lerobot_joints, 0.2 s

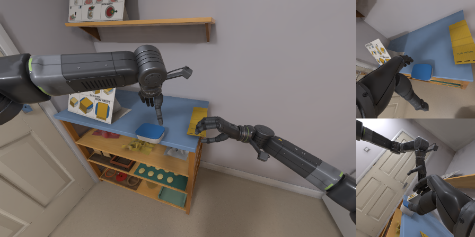R joints 70 43 -67 85 -12 50 88, 516 -45 989, 3 87 -50, 3 50 87, 35, tips 15 22 124, 20 72 125, 4 71 125, -13 72 121, -27 74 109. L joints 128 29 -104 96 81 -87 87, 553 128 1063, 0 0 -100, -92 -38 0, 96, tips 15 24 117, 21 -118 117, 4 -118 118, -12 -118 115, -28 -115 94. Torso joints 221. Base. Head 5 28. Camera 141 7 1326, 82 8 -57, 9 -100 -1
{"right_j1.pos": 69.6, "right_j2.pos": 43.4, "right_j3.pos": -66.6, "right_j4.pos": 85.2, "right_j5.pos": -12.2, "right_j6.pos": 50.5, "right_j7.pos": 87.7, "right_grip.pos": 36, "right_thumb_x.pos": 15.3, "right_thumb_y.pos": 21.9, "right_thumb_z.pos": 124.2, "right_index_x.pos": 20.5, "right_index_y.pos": 71.8, "right_index_z.pos": 125.2, "right_middle_x.pos": 4.0, "right_middle_y.pos": 71.3, "right_middle_z.pos": 125.0, "right_ring_x.pos": -12.5, "right_ring_y.pos": 71.8, "right_ring_z.pos": 121.3, "right_little_x.pos": -27.4, "right_little_y.pos": 73.8, "right_little_z.pos": 109.1, "left_j1.pos": 128.3, "left_j2.pos": 29.0, "left_j3.pos": -103.8, "left_j4.pos": 95.5, "left_j5.pos": 80.7, "left_j6.pos": -87.3, "left_j7.pos": 86.6, "left_grip.pos": 100, "left_thumb_x.pos": 14.6, "left_thumb_y.pos": 23.9, "left_thumb_z.pos": 116.6, "left_index_x.pos": 20.9, "left_index_y.pos": -117.9, "left_index_z.pos": 116.8, "left_middle_x.pos": 4.2, "left_middle_y.pos": -118.3, "left_middle_z.pos": 118.1, "left_ring_x.pos": -12.3, "left_ring_y.pos": -118.5, "left_ring_z.pos": 114.9, "left_little_x.pos": -28.4, "left_little_y.pos": -115.4, "left_little_z.pos": 94.0, "t1.pos": 221.3, "forward.pos": 0.0, "left.pos": 0.0, "turn_left.pos": 0.0, "pan.pos": 5.1, "tilt.pos": 28.0}

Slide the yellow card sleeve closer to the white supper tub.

{"right_j1.pos": 69.7, "right_j2.pos": 43.3, "right_j3.pos": -66.7, "right_j4.pos": 85.3, "right_j5.pos": -12.3, "right_j6.pos": 50.2, "right_j7.pos": 87.8, "right_grip.pos": 36, "right_thumb_x.pos": 15.3, "right_thumb_y.pos": 21.6, "right_thumb_z.pos": 124.1, "right_index_x.pos": 20.6, "right_index_y.pos": 71.1, "right_index_z.pos": 124.8, "right_middle_x.pos": 4.1, "right_middle_y.pos": 71.4, "right_middle_z.pos": 124.9, "right_ring_x.pos": -12.5, "right_ring_y.pos": 71.5, "right_ring_z.pos": 121.3, "right_little_x.pos": -27.5, "right_little_y.pos": 74.0, "right_little_z.pos": 109.1, "left_j1.pos": 128.3, "left_j2.pos": 29.4, "left_j3.pos": -103.8, "left_j4.pos": 95.7, "left_j5.pos": 80.7, "left_j6.pos": -87.2, "left_j7.pos": 86.5, "left_grip.pos": 100, "left_thumb_x.pos": 14.3, "left_thumb_y.pos": 24.0, "left_thumb_z.pos": 116.4, "left_index_x.pos": 20.9, "left_index_y.pos": -117.9, "left_index_z.pos": 116.8, "left_middle_x.pos": 4.2, "left_middle_y.pos": -118.1, "left_middle_z.pos": 118.2, "left_ring_x.pos": -12.2, "left_ring_y.pos": -118.6, "left_ring_z.pos": 114.8, "left_little_x.pos": -28.4, "left_little_y.pos": -115.5, "left_little_z.pos": 93.9, "t1.pos": 221.3, "forward.pos": 0.0, "left.pos": 9.7, "turn_left.pos": -1.3, "pan.pos": 5.2, "tilt.pos": 28.1}
